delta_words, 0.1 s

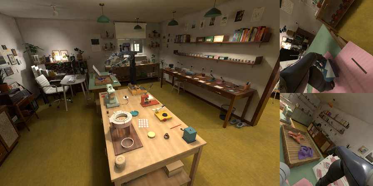R -831 480 2997, -20 91 -37, -44 -42 -79, 96, tips 15 -12 123, 21 106 124, 4 106 125, -13 107 122, -28 104 102. L -801 754 3081, -31 94 -15, 44 0 -90, 65, tips 16 -8 124, 21 -88 125, 4 -88 126, -12 -82 122, -28 -84 109. Base. Camera 787, -1 40 92, 100 2 0

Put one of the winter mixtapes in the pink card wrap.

R right 0 tipaway 0t500500500 L down 12 tipaway 0 close 15t500481498i500510500m500508499r500501500 B500500500
